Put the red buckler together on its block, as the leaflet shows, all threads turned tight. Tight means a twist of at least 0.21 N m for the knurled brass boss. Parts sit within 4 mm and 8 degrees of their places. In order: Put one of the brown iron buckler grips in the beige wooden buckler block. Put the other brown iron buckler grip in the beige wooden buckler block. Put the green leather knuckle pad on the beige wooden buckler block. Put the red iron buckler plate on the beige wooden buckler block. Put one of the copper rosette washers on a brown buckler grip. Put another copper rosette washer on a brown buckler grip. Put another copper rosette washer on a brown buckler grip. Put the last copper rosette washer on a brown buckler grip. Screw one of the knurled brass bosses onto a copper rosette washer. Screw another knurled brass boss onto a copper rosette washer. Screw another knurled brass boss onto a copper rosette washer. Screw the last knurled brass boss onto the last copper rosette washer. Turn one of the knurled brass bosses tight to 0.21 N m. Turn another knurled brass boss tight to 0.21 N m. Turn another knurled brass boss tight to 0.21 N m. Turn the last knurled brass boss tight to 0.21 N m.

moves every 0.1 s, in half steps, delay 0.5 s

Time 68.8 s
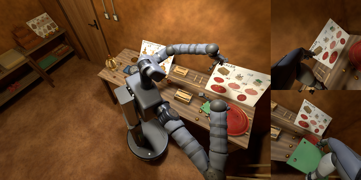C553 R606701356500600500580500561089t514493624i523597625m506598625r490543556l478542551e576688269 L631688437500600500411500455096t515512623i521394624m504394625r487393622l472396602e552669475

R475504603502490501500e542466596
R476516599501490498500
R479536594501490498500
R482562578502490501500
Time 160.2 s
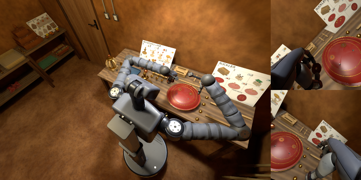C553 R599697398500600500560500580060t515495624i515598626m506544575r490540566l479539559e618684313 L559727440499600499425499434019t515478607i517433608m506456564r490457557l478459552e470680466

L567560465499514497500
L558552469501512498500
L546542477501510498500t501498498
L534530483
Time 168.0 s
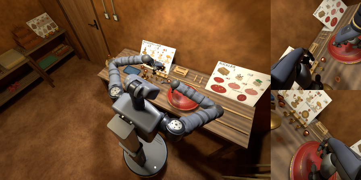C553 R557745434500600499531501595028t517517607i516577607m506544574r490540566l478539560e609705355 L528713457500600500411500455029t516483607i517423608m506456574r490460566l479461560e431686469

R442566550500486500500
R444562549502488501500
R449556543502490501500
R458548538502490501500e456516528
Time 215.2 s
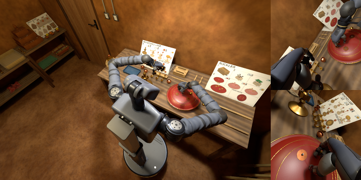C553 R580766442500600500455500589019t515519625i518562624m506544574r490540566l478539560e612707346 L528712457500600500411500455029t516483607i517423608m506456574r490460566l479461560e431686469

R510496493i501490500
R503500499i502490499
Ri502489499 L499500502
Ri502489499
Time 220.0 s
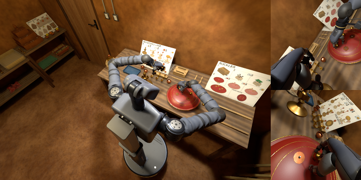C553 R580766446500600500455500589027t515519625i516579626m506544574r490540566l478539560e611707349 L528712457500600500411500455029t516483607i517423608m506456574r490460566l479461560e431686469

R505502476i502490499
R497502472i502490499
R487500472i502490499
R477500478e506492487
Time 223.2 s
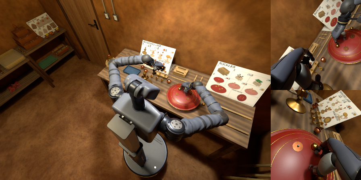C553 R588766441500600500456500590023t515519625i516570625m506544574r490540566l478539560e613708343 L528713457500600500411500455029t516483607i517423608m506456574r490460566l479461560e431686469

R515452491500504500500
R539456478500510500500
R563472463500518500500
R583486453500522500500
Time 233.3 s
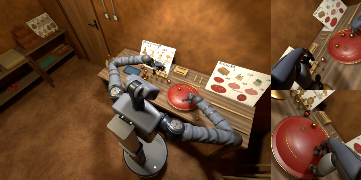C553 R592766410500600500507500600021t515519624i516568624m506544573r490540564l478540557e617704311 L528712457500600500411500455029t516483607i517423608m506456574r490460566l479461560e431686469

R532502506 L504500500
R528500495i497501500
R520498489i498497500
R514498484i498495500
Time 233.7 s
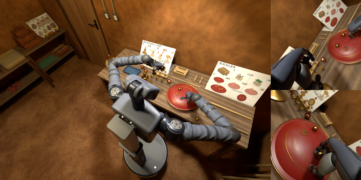C553 R590766415500600500506500600023t515519624i517571624m506544574r490540566l478540559e617704316 L528712457500600500411500455029t516483607i517423608m506456574r490460566l479461560e431686469

R509500480i500493500
R501502478i501492500 L498500499
R495502478i502490500 L498500499
R489500477i502490499
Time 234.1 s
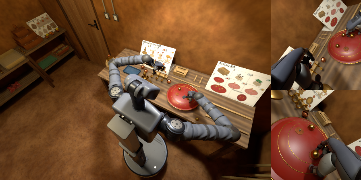C553 R596766417500600500506500600029t515519624i515583626m506544574r490540566l479539560e617704317 L528713457500600500411500455029t516483607i517423608m506456574r490460566l479461560e431686469

R478500481i502489499
R470502488i502490499
R465502499i502494499
R470502508i502499500
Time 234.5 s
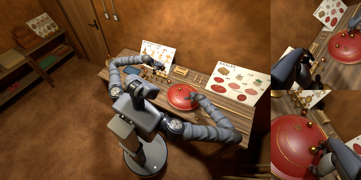C553 R598766413500600500506500600029t515519624i513582626m507544574r490540566l479539560e617703313 L528713457500600500411500455029t516483607i517423608m506456574r490460566l479461560e431686469

R476504518i501503501
R485504522i501506502
R493504525i500509502
R501502527i499510501
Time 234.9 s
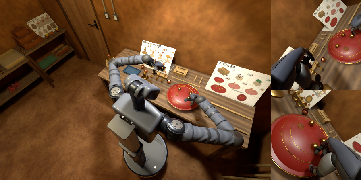C553 R596766409500600500507500600023t515519624i514570625m507544574r490540566l479539560e617703309 L528712457500600500411500455029t516483607i517423608m506456574r490460566l479461560e431686469

R511502525i498513501
R520502523i498514501
R528500515i497514501
R539500507i497514501
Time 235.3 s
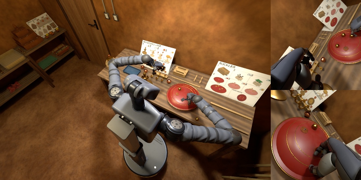C553 R591766412500600500506500600020t515519624i516565624m507544574r490540566l479539560e617704313 L528712457500600500411500455029t516483607i517423608m506456574r490460566l479461560e431686469

R533502495i497505500 L505500498
R523500489i498500500
R512498484i499497500
R505498480i500495500 L497500501
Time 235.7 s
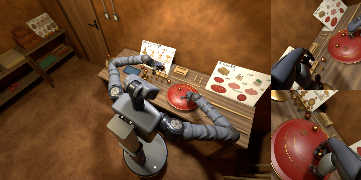C553 R590766416499600500505500600022t515519624i518569624m507544574r490540566l479539560e617705317 L527712457500600500411500455029t516483607i517423608m506456574r490460566l479461560e431686469

R498500479i501493500
R493502477i502490500
R486502478i502489500e500490485
R475500482i503487500
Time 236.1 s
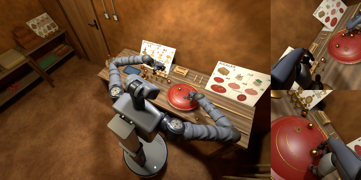C553 R597767416500600500506500600029t515519624i514583625m507544574r490540566l479539560e617704315 L528713457500600500411500455029t516483607i517423608m506456574r490460566l479461560e431686469

R467500491i503486500
R465500499i503490499
R466500511i502496499
R476502518i501501500
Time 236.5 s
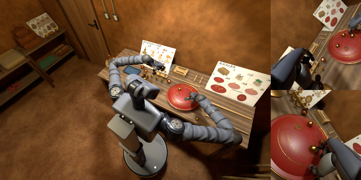C553 R598766412500600500507500600030t515519624i513584625m507544574r490540566l479539560e617703311 L528713457500600500411500455029t516483607i517423608m506456574r490460566l479461560e431686469

R487504523i500505501
R495502524i500507502
R504502524i499510502
R513502524i499512502
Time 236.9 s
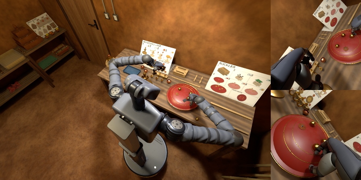C553 R594766409500600500507500600022t515519624i515568625m507544574r490540566l479539560e617702310 L528713457500600500411500455029t516483607i517423608m506456574r490460566l479461560e431686469

R521502521i498514501
R529500513i498515501
R538500504i496515501
R536502494i497506500
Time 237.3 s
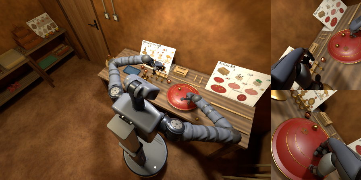C553 R590766413500600500506500600020t515519624i517564624m507544574r490540566l479539560e617704315 L528713457500600500411500455029t516483607i517423608m506456574r490460566l479461560e431686469

R522500486i497500500
R510498483i499496500
Ri500493500
Ri501491499
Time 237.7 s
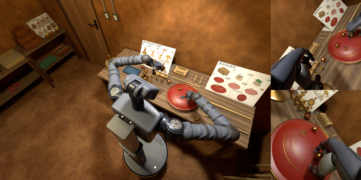C553 R592766417500600500505500600026t515519624i517576626m507544574r490540566l479539560e617704318 L527713457500600500411500455029t516483607i517423608m506456574r490460566l479461560e431686469

Ri502490499 L500500500
R499500497i502489499
Ri502490499
Ri502490499
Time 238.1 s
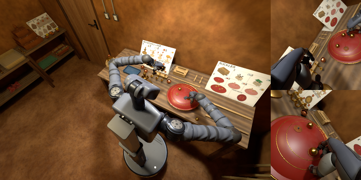C553 R598766415500600500506500600030t515519624i513583626m507544574r490540566l479539560e617703314 L528713457500600500411500455029t516483607i517423608m506456574r490460566l479461560e431686469

Ri503489499
hold
R494500493i503489499
R492500483
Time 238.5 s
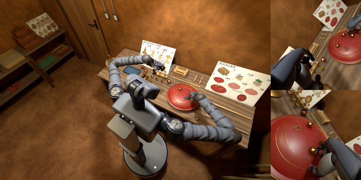C553 R598767415500600500506500600027t515519624i513579625m507544574r490540566l479539560e617703314 L528713457500600500411500455029t516483607i517423608m506456574r490460566l479461560e431686469

R489500475
R483500475i502490499
R475500482i502494500
R474498490
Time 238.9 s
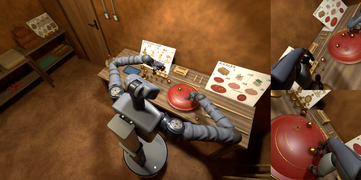C553 R598766415500600500507500600026t515519624i514576625m507544574r490540566l479539560e617703314 L528713457500600500411500455029t516483607i517423608m506456574r490460566l479461560e431686469

R477500498i500503501
R480502506i499505501
R481502513i499507501
R487502518i499508501
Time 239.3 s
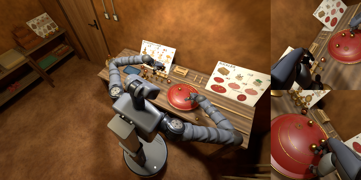C553 R598767411500600500507500600022t515519624i516569624m507544574r490540566l479539560e617703310 L528713457500600500411500455029t516483607i517423608m506456574r490460566l479461560e431686469

R494502523i499509501
R502500525i499510501
R511500525i498511500
R520502523i498512500
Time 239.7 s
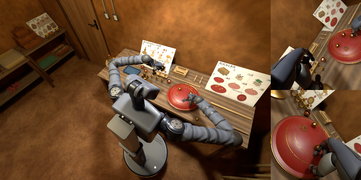C553 R592766410500600500506500600021t515519624i516567625m507544574r490540566l479539560e617703310 L528713457500600500411500455029t516483607i517423608m506456574r490460566l479461560e431686469

R527500517i497511500
R533500509i497509500
R532500497i497502500e502488490
R526500488i499498500e502486486
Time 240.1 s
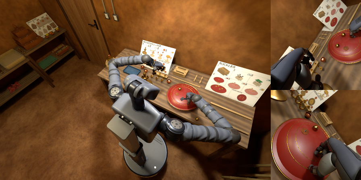C553 R590766414500600500506500600022t515519624i516568625m507544574r490540566l479539560e617705315 L528712457500600500411500455029t516483607i517423608m506456574r490460566l479461560e431686469

R515498483i500496500
R507500479i500494500
R501500478i501492500
R493500477i502489500
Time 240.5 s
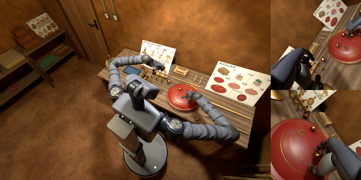C553 R594766417500600500506500600028t515519624i514582625m507544574r490540566l479539560e617705317 L528713457500600500411500455029t516483607i517423608m506456574r490460566l479461560e431686469

R487500476i502487500
R478500481i503487500
R472500489i502490499
R465500499i502493499
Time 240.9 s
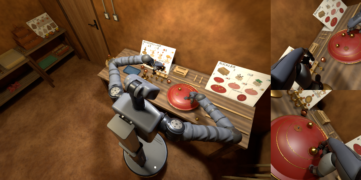C553 R598766414500600500506500600030t515519624i513584625m507544574r490540566l479539560e617703313 L528713457500600500411500455029t516483607i517423608m506456574r490460566l479461560e431686469

R472500509
R479502517i501502501
R488502521i500504501
R496500522i500507501
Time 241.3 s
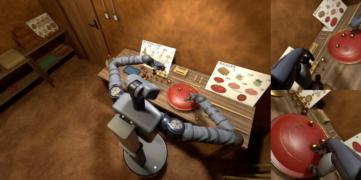C553 R597766410501600500508500600026t515519624i514576625m507544574r490540566l479539560e617702309 L528713457500600500411500455029t516483607i517423608m506456574r490460566l479461560e431686469

R504500524i499509501
R511500525i499511501
R519500522i498513502
R527500517i497513502
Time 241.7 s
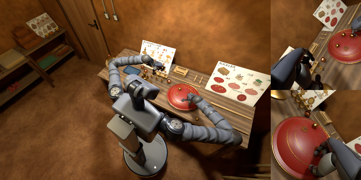C553 R591766411500600500506500600021t515519624i516566624m507544574r490540566l479539560e617703312 L528713457500600500411500455029t516483607i517423608m506456574r490460566l479461560e431686469

R536500508i497514501
R536502494i497507500
R526500486i498500499
R515498481i499497500
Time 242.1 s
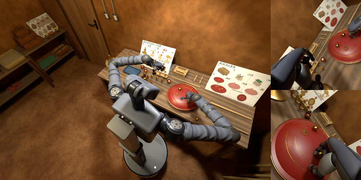C553 R590766415500600500506500600021t515519624i517566624m507544574r490540566l479539560e617704316 L528712457500600500411500455029t516483607i517423608m506456574r490460566l479461560e431686469

R508498477i500494500
R499500478i501492500
R491502476i501490500
R484502477i502488499
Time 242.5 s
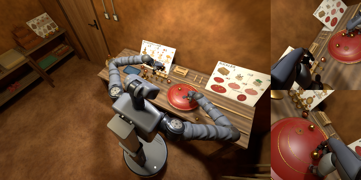C553 R596767417500600500506500600029t515519624i515583626m507544574r490540566l479539560e617704316 L528713458500600500411500455029t516483607i517423608m506456574r490460566l479461560e431686469

R475500482i502488499
R468500492i503489499
R469500501i502495500
R475500511i501499500
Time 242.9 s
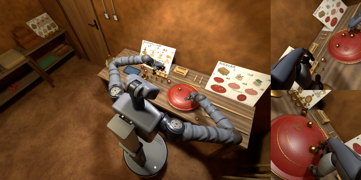C553 R598766413500600500506500600030t515519624i513584626m507544574r490540566l479539560e617703312 L528713457500600500411500455029t516483607i517423608m506456574r490460566l479461560e431686469

R481500518i500502500e503500523
R487500523i499505501
R495500524i499507501
R505500527i499509501
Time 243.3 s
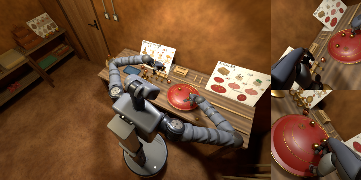C553 R595766409500600500507500600023t515519624i515570625m507544574r490540566l479539560e617703309 L528712457500600500411500455029t516483607i517423608m506456574r490460566l479461560e431686469

R514500526i499510501
R525500522i498511501
R532500512i497512501
R537500501i497510501
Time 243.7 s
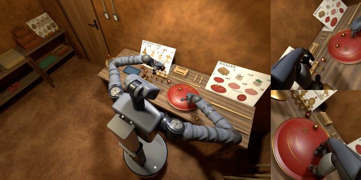C553 R590766412500600500506500600021t515519624i516567624m507544574r490540566l479539560e617704314 L528712457500600500411500455029t516483607i517423608m506456574r490460566l479461560e431686469

R533502491
R524500482i499499500
R515498478i499496500
R505500476i500495499
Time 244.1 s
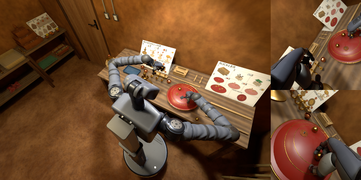C553 R591766417499600500505500600023t515519624i517571625m507544574r490540566l479539560e617704318 L528713457500600500411500455029t516483607i517423608m506456574r490460566l479461560e431686469

R496500476i501493499
R489500475i502492499
R485500480i502492500
Ri502492500
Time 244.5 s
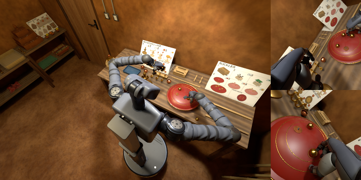C553 R597766416500600500506500600029t515519624i514582626m507544574r490540566l479539560e617703315 L528713457500600500411500455029t516483607i517423608m506456574r490460566l479461560e431686469

Ri502493500
Ri502496500
Ri501499500
R498500499i501501500
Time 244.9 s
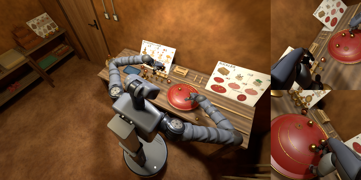C553 R598766411500600500507500600028t515519624i513580625m507544574r490540566l479539560e617703310 L528713457500600500411500455029t516483607i517423608m506456574r490460566l479461560e431686469

R501496494i500502500
R502492492i500503501
R503482493i499503500
R506472492t500499500i499504500
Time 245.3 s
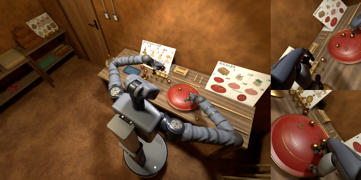C553 R596766409500600500507500600023t515519624i515570625m507544574r490540566l479539560e617703309 L528713457500600500411500455029t516483607i517423608m506456574r490460566l479461560e431686469

R507462485
R509470471
R518500447
R525532426
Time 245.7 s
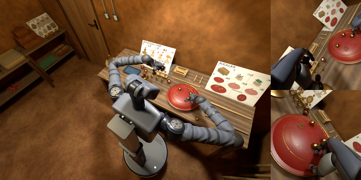C553 R596766409500600500506500600023t515519624i516572625m507544574r490540566l479539560e617702308 L528713457500600500411500455029t516483607i517423608m506456574r490460566l479461560e431686469

R530550417
R530554417
R527550427
R522542438
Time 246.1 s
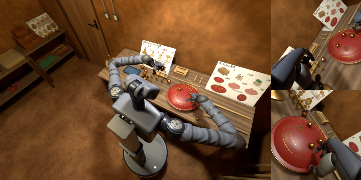C553 R598759405500600500506500600026t515518624i515575625m507544574r490540566l479539560e616699303 L528713457500600500411500455029t516483607i517423608m506456574r490460566l479461560e431686469

R516532450
R511522466
R508512484
R502504496
